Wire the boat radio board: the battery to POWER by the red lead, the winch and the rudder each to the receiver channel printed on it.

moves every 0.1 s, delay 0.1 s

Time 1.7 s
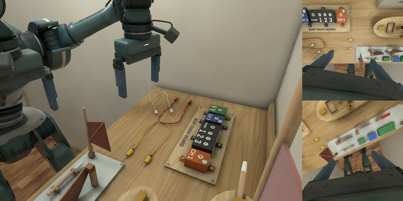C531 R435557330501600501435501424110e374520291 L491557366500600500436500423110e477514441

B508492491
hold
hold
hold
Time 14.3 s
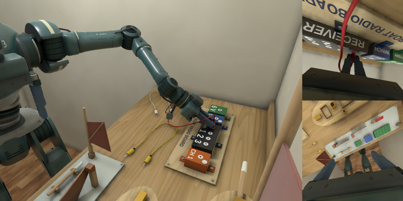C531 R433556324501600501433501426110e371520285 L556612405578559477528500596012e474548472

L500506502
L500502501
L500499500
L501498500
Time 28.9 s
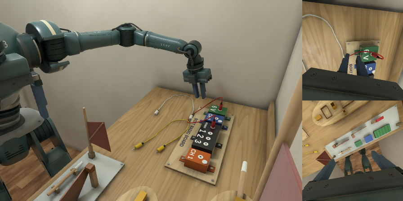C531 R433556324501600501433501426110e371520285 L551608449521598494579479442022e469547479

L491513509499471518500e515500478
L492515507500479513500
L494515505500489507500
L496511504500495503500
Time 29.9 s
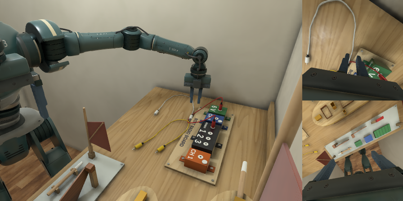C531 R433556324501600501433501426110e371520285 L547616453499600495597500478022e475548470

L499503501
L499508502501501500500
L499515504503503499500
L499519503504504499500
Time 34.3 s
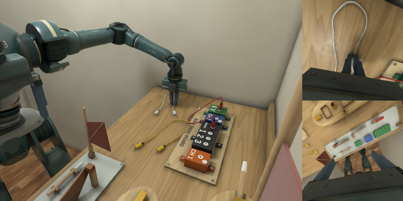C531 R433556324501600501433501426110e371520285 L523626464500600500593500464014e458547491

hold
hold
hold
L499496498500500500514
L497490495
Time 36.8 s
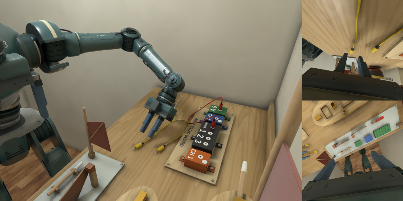C531 R433556324501600501433501426110e371520285 L492616394450572451570500429032e473550473

hold
L497502498500500500494
L493504494
L488509490
L486514488
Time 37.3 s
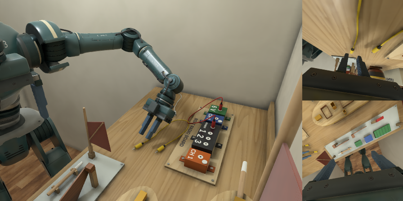C531 R433556324501600501433501426110e371520285 L490618392451572451570500429026e474550473

L489517490
L493516494
L497511497
L499506499
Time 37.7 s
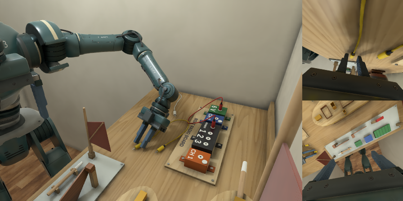C531 R433556324501600501433501426110e371520285 L486625388450572451570500429026e475552470

hold
hold
L500501500500500500474
hold
hold
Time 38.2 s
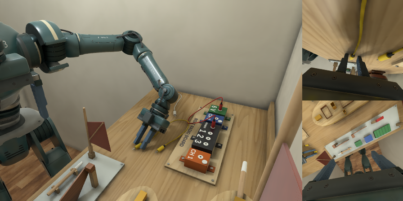C531 R433556324501600501433501426110e371520285 L486625388450572451570500429022e475552470

hold
hold
hold
L501500499
L501498500
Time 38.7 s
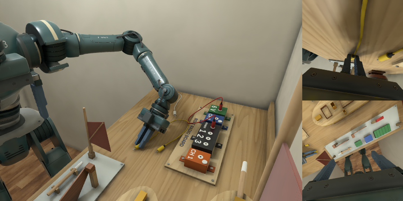C531 R433556324501600501433501426110e371520285 L486625388450572451570500429011e475552470

L503490501500500499500
L506478502499501498500
L514470506497503492500
L524469510495506482500
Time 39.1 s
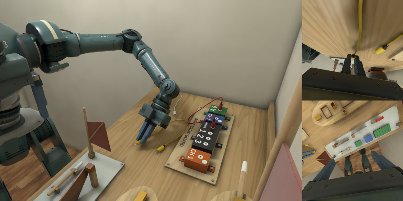C531 R433556324501600501433501426110e371520285 L488619389452573451569497428011e474551471

L532472512494508475500
L535478513494509473500
L536482513495511471500
L537485514496512470500
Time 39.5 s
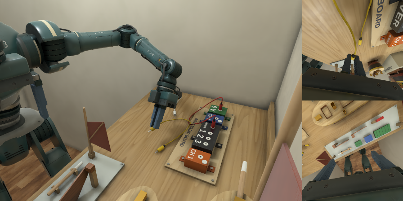C531 R433556324501600501433501426110e371520285 L502608395475582449553468422011e470548479

L537488514498511471500
L538490515500511471500
L538491514502511471500
L538491514504512470500
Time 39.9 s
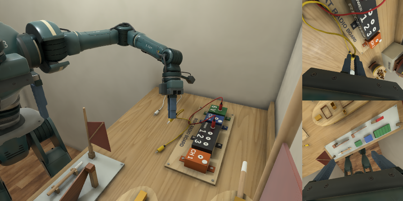C531 R433556324501600501433501426110e371520285 L518602401504587450519450415011e466547483

L538491515506511471500
L538492515508511472500
L539493514510511472500
L539494514511510472500
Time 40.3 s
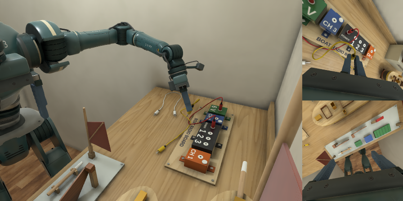C531 R433556324501600501433501426110e371520285 L535599408533584456483460410011e464546485

L539495515512510473500
L539497516514509474500
L540502516513507478500
L537510514509504486500
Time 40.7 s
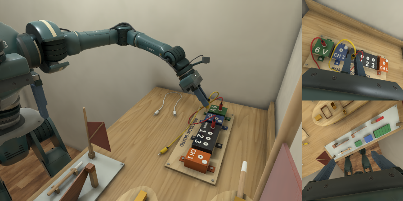C531 R433556324501600501433501426110e371520285 L552597415559573465459490409012e465547484

L529514511505502493500
Re500500500 L516514506e506499492
L505511503
L501505501
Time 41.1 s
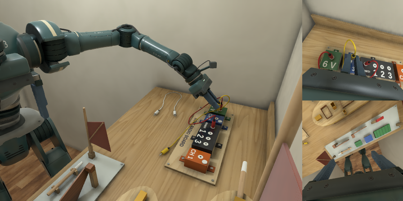C531 R433556324501600501433501426110e371520285 L563602419564570468455500410012e468548480

hold
hold
hold
L499503500
L499506500
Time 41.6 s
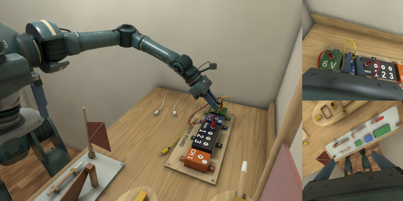C531 R433556324501600501433501426110e371520285 L563603419564570468456500410012e469547480

L499509500
L500510500
L500509500
L500507500
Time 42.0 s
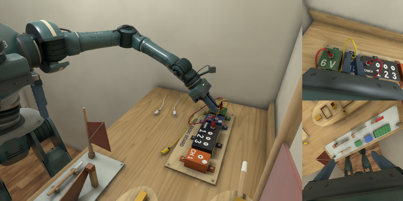C531 R433556324501600501433501426110e371520285 L562607419564570468456500410012e469548479

L500507500
L500508500
L500508500
L499507500
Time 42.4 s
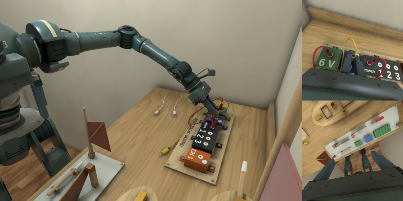C531 R433556324501600501433501426110e371520285 L563610419565569468456500410012e470548479

L499506500
hold
hold
L499507500
L499510501
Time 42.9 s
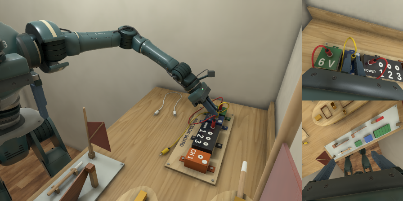C531 R433556324501600501433501426110e371520285 L563611419565569468456500410011e470549479

L498512501
L498515502
L498517502
L498517503
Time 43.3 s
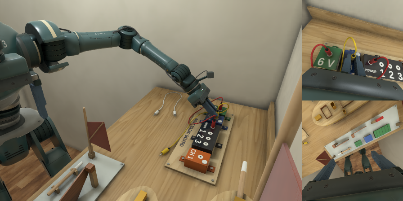C531 R433556324501600501433501426110e371520285 L563612420566568468456500410011e470549478

L498517503
hold
hold
L499511502
L499506501
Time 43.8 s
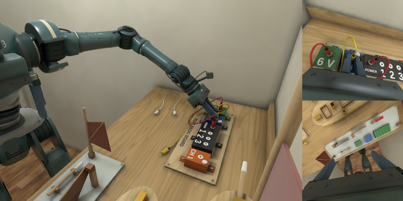C531 R433556324501600501433501426110e371520285 L563612420567567467456500410012e470549478

L500502500
L501498500501500502500
L501496499
hold
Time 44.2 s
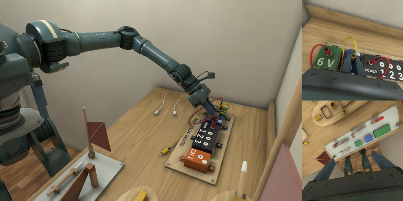C531 R433557324501600501433501426110e371520285 L563612419564570468456500410012e470549478

hold
hold
L500497499499500499510
L501498499
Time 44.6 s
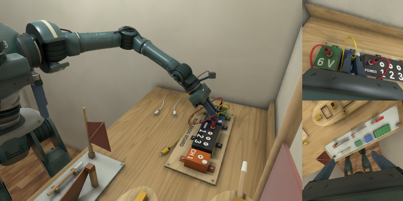C531 R433556324501600501433501426110e371520285 L563612419564570469456500410012e470549478

L499502501
hold
hold
hold
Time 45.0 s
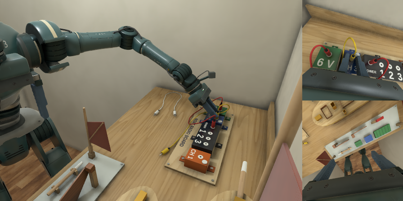C531 R433556324501600501433501426110e371520285 L563612419564569468456500410022e470549478

L500500500
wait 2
L499499500
L496496501
L488489502
L479483501499499502500
L471484494494495511500
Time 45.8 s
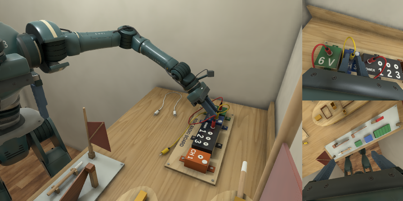C531 R433556324501600501433501426110e371520285 L560610420564570468456500410022e468548480

L467488487488491521510
L468493482486489527500
L472498481487487529500
L474501479489485531500
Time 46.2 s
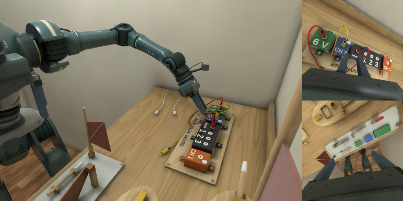C531 R433556324501600501433501426110e371520285 L547604415549579463470476408030e466547484

L474502478491485531500
L474502478493484531500
Re500500500 L474502478495483531500e514497480
L474503478498483532500
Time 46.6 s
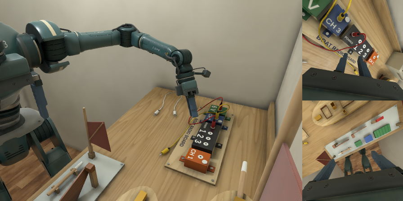C531 R433556324501600501433501426110e371520285 L536605405519589459508457410032e470547478

L476503479500483531500
L475506479502483531500
L475509479504484531500
L476514480506485529500
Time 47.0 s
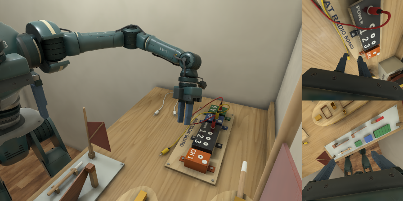C531 R433556324501600501433501426110e371520285 L525606396487590458550469419032e477547468

L478518481507487526500
L484520486505491517500
L490519492503496508500
L495513497
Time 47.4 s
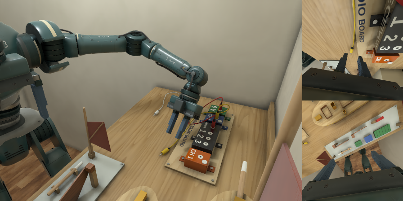C531 R433556324501600501433501426110e371520285 L516613387462583460571498429032e481550457

L498506499
L500502500
hold
hold
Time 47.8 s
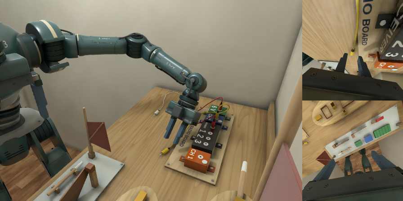C531 R433556324501600501433501426110e371520285 L515617387461583460571500430032e481552455

hold
L498501498500500500494
L495502495
L492506492500499500500
L490509490e500498499
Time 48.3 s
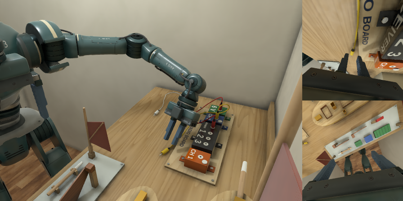C531 R433556324501600501433501426110e371520285 L513618385461583460571500430026e481552455

L491511493
L494510495
L497509498
L499505499
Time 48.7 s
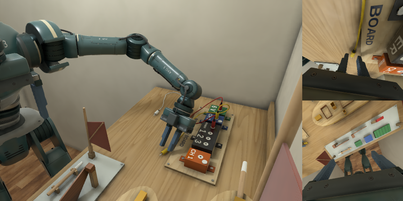C531 R433556324501600501433501426110e371520285 L510622382461583460572500430026e482552454

L499501501
L497500503
L496500505
L495500505
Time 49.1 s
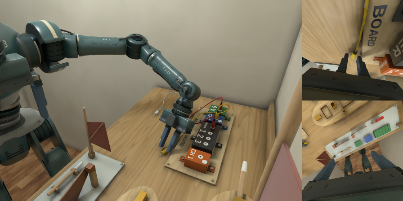C531 R433556324501600501433501426110e371520285 L509623383461583460572500430026e481553455

L496500504
hold
L502503499
L503506497
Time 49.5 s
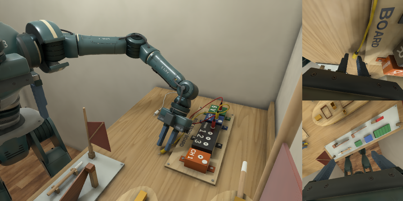C531 R433556324501600501433501426110e371520285 L508623384461583460572500430026e481552457

L502507497
L501506499
L501503500
hold
